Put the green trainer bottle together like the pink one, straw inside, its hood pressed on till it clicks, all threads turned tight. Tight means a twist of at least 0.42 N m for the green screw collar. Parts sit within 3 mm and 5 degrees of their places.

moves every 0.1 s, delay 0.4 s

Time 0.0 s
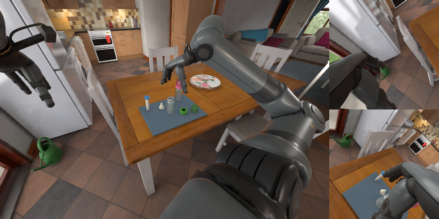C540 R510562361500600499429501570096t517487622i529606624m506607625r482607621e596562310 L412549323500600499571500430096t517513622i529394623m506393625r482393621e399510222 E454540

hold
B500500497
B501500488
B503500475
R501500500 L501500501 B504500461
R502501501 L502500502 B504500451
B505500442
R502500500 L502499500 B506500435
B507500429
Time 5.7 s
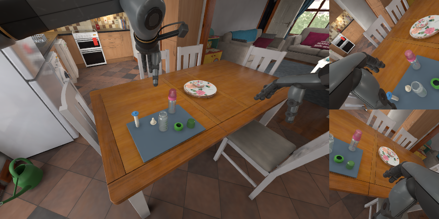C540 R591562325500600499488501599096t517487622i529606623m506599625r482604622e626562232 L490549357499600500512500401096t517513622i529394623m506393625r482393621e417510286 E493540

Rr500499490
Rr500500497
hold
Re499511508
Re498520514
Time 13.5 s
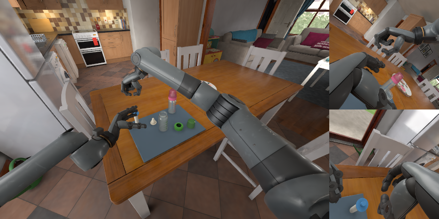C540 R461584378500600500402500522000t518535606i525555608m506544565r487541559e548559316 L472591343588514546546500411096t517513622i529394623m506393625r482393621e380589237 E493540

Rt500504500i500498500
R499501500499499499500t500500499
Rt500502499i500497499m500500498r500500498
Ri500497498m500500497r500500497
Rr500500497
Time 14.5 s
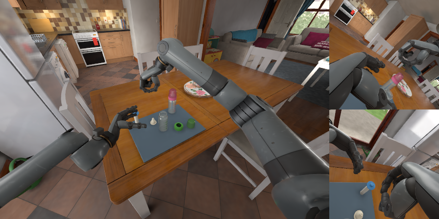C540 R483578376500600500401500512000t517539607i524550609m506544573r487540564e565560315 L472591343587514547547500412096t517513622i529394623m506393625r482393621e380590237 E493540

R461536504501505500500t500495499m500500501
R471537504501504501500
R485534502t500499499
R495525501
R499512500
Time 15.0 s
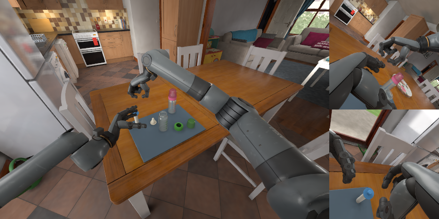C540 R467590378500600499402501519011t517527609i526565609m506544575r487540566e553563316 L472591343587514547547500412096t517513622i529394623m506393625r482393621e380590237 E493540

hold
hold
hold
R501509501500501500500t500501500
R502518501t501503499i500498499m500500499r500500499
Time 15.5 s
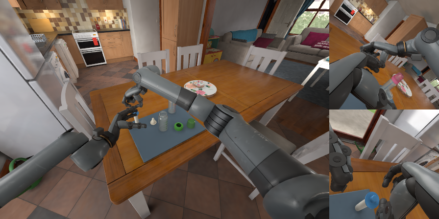C540 R459604379500600500403500522013t517526608i526567609m506544575r487540567e546568315 L472591343587514547547500412096t517513622i529394623m506393625r482393621e380590236 E493540

R501522500t500502500i500498500m500499500r500500501
R501520500i500499500m500500499r500500499
R500517500t500503499i500497499m500500498r500500498
R500512500t500499500i500500501m500501500r500501500
Rt500501499i500498499m500500499r500500499
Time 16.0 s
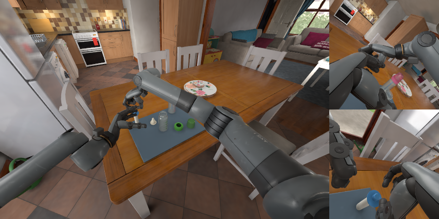C540 R459608379500600500403500523012t517526607i526566609m506544575r487540567e546570314 L472591343587514547547500412096t517513622i529394623m506393625r482393621e380590237 E493540

Rt500500501i500500501m500500502r500500501
R500500500t500501500i500498500m500500501
Rt500500501i500501501r500500501
Rt500502500i500498500
Rt500504500i500495500
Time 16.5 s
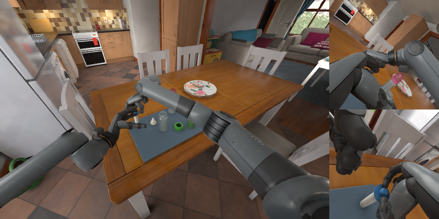C540 R459616379500600500403500523009t517528607i526564609m506544574r487541566e546574313 L472591343587514547547500412096t517513622i529394623m506393625r482393621e380590237 E493540

hold
Rt500503500i500501500
Rt500498500i500499500
Rt500500499i500497499m500500499r500500499
Rt500501499i499495498m500500497r500500497
hold
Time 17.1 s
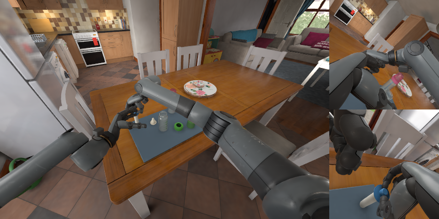C540 R459616379500600500403500523004t517532607i525560609m506544575r487540566e546574313 L472591343587514547547500412096t517513622i529394623m506393625r482393621e380590237 E493540

Rt501503499i500496498m500500497r500500497
Rm500500497r500500497
Ri500497499m500500497
R501498500t500503499m500500497r500500497
R501485500m500500497r500500497e503491503
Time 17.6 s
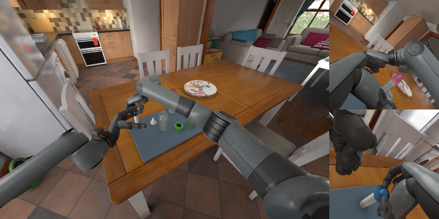C540 R459616379500600500403500523004t517531607i525559608m506544572r487540564e546574313 L472591343587514547547500412096t517513622i529394623m506393625r482393621e380590237 E493540

R501470500i500496499m500500497r500501498e503484505
R501456500
R500448499
R500446499
R503451499m500500499r500501499
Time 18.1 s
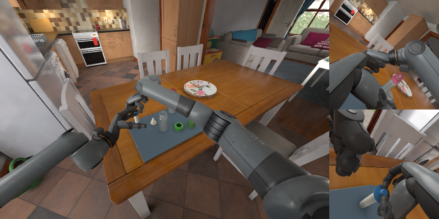C540 R459614379500600500403500523003t517532607i525559609m506544568r487541560e547572314 L472591343587514547547500412096t517513622i529394623m506393625r482393621e380590236 E493540

R514465499500498500500
R526478497500496500500
R541486496500495500500
R550488494500494500500e542501498
R555489493499493500500
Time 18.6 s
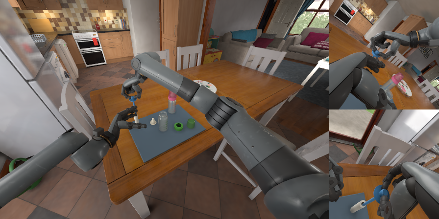C540 R460588379500600500403500523003t517532607i525559609m506544566r487542559e547561316 L472591343587514547547500412096t517513622i529394623m506393625r482393621e380590237 E493540

R554490493499493499500
R549493494499494499500
R540496495499495500500
R526506497499496500500
R512514499
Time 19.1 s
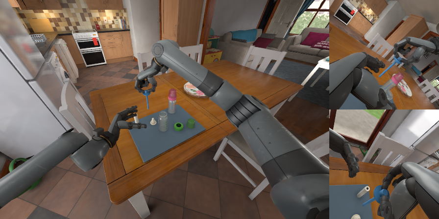C540 R481579376499600501401499514003t517532607i525559609m506544565r487542558e564560315 L472591343587514546547500412096t517513622i529394623m506393625r482393621e380590236 E493540

R504512500
hold
hold
hold
R497511499
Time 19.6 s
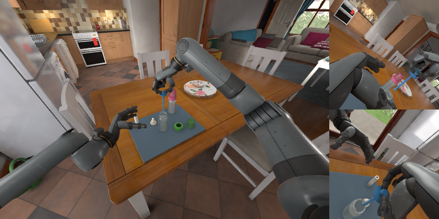C540 R499580374499600500400499506003t517532607i525559609m506544565r487542558e576563312 L472591343587514547547500412096t517513622i529394623m506393625r482393621e380590237 E493540

R496524499
R497537499
R499544500
R500544500
R500539499e503515495
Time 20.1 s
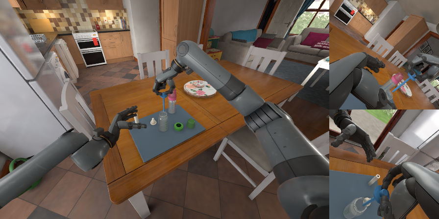C540 R499582374500600500400500506003t517532607i525559609m506544565r487542558e577565312 L472591343587514547547500412096t517513622i529394623m506393625r482393621e380590237 E493540

R500528499e503510496
R500517500e502506497
R500512500
R500510500
R500506500
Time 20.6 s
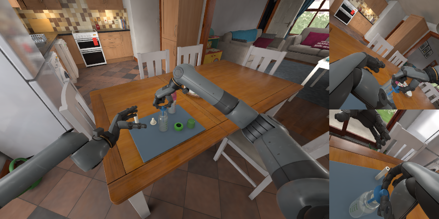C540 R498604373500600499400500506003t517532607i525559609m506544565r487542558e578574309 L472591343587514547547500412096t517513622i529394623m506393625r482393621e380590236 E493540

hold
hold
Rt502502500i500498499
Rt501501500i500499500
Rt500499500i500501500
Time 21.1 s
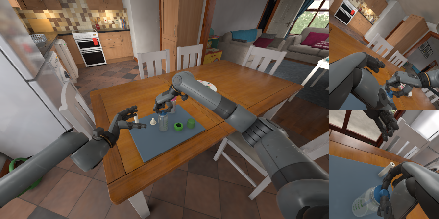C540 R498611373500600500400500506003t517532607i525559609m506544565r487542558e578577308 L472591343587514547547500412096t517513622i529394623m506393625r482393621e380590237 E493540

Rt499499500i500501500
Rt499498500i500502500
R500499500t500497500i500503500
R500490500t501494500i501507500m500500502r500499501
R498482501t501492501i501510500m500499505r500499505
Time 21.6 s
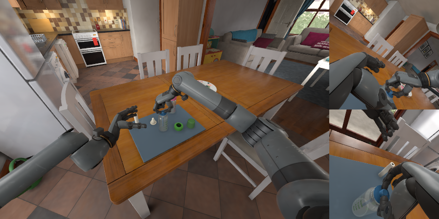C540 R498611373500600500400500506004t517531607i525560609m506544565r487542558e578577308 L472591343587514547547500412096t517513622i529394623m506393625r482393621e380590237 E493540

R493486505500498500500t501495500i501507500m500500506
R486498510500495500500m500500506r500499506
R476512518500492500500m500500505r500499504
R470523523500491500500r500499503
R471530521500491500500m500500502r500500502
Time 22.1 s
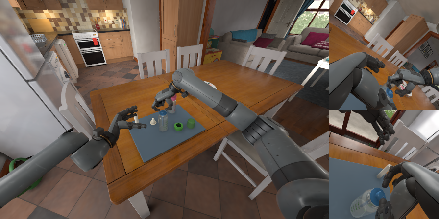C540 R498606374500600500400500505016t517524608i526568609m506543568r487541561e578575308 L472591343587514547547500412096t517513622i529394623m506393625r482393621e380590237 E493540

R477533516501493500500
R487532509502496500500
R496527503
R501516501
R501505500500500500500
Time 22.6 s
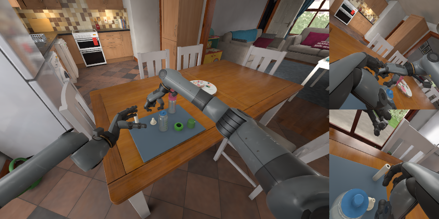C540 R485616384500600498400499491017t518523607i526570609m506543574r487540566e557571314 L472591343587514547547500412096t517513622i529394623m506393625r482393621e380590236 E493540

hold
hold
R499509501t500502501i500497500
R499518503t500501500i500498499
R499521502t500504499i500496498m500500498r500500498
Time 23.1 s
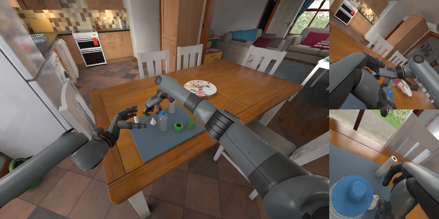C540 R483625385500600500401500488017t518523607i526570609m506544575r487540567e547572314 L472591343587514547547500412096t517513622i529394623m506393625r482393621e380590236 E493540

R499519501t500501500i500499500m500500501r500499500
R499516500t500501500i500498500m500500499r500500499
R500511499i500500501m500500501r500500501
R500505499i500499500
Rt500503499i500497499m500500498r500500498
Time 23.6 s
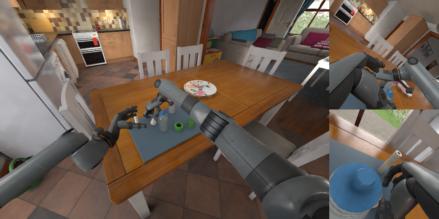C540 R483632386500600499401500488013t518525607i526567608m506544574r487540566e543573313 L472591343587514547547500412096t517513622i529394623m506393625r482393621e380590236 E493540

R500500500t500501500i500499500m500500501r500500501
R500500500i500501501m500500501r500500501
hold
Rt500502500i500498500
Rt500504500i500495500
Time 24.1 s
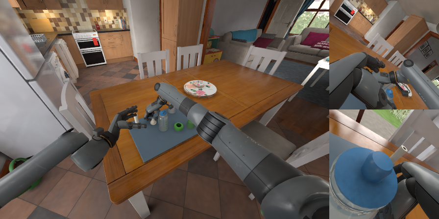C540 R482636386500600500401500488011t518527607i526565608m506544574r487540565e540574313 L472591343587514547547500412096t517513622i529394623m506393625r482393621e380590237 E493540

Rt500504500
Rt500504500i500495500
Ri500495500
Ri500495500
Rt500497500i500499500
Rt500500499i500499498m500500499r500500499
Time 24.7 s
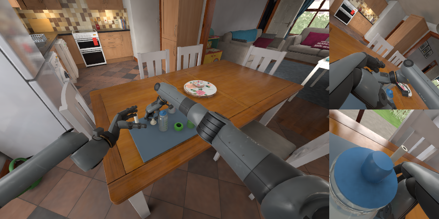C540 R482636386500600500401500488006t518530607i525562609m506544575r487540567e540574313 L472591343587514547547500412096t517513622i529394623m506393625r482393621e380590237 E493540

R500498500t500502499i500498498m500500497r500500497
R500488500
R500475500t500503499i500496499m500500497r500500497
R501462500m500500497r500500497
R501454500t501503499m500500497r500500497e516485506
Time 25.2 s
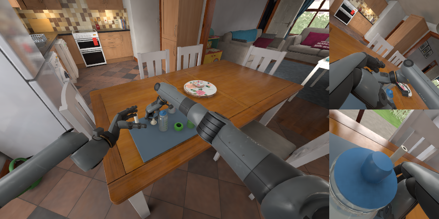C540 R482636386500600500401500488004t517530607i525558609m506544575r487540567e540574313 L472591343587514547547500412096t517513622i529394623m506393625r482393621e380590237 E493540

R500451500t501504499i500496499m500500497r500500497
R501451499m500500497r500500497
R508456494500502500500m500500497r500501498
R516462488500505500500m500500497r500501498
R527470482499508500500
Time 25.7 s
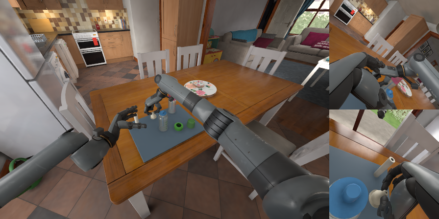C540 R483621386500600500401500488002t517531607i525557608m506544570r487540562e547570314 L472591343587514547547500412096t517513622i529394623m506393625r482393621e380590237 E493540

R533476478499509500500
R529484479500508500500e546504489
R522491484500507500500
R512503490499504500500
R505512496
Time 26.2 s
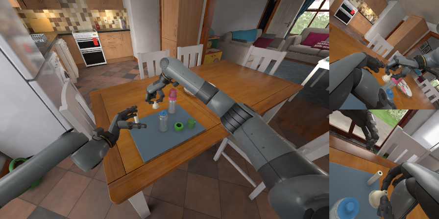C540 R489599381500600500400500495002t517531607i525556609m506544566r487541558e563567314 L472591343587514546547500412096t517513622i529394623m506393625r482393621e380590236 E493540

R502510499
R501504500
hold
hold
R498504499499500503500
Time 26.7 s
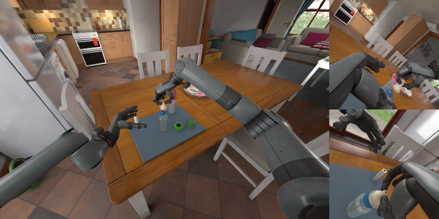C540 R499597374500600500400500506002t517531607i525556609m506544565r487541558e578570310 L472591343587514547547500412096t517513622i529394623m506393625r482393621e380590237 E493540

R497509498499500504500
R498511498499501503500
R499510499
R499509499500500501500
R499508500
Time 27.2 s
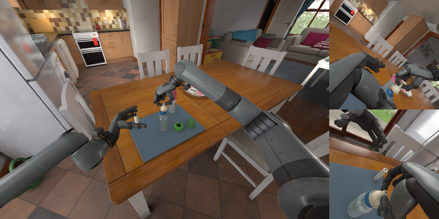C540 R499598374499600499400499505002t517531607i525556609m506544565r487541558e579571309 L472591343587514547547500412096t517513622i529394623m506393625r482393621e380590237 E493540

R500504500
hold
hold
R500500500t501503499m500501500r500501500
Rt500501500i500499500m500501500r500501500
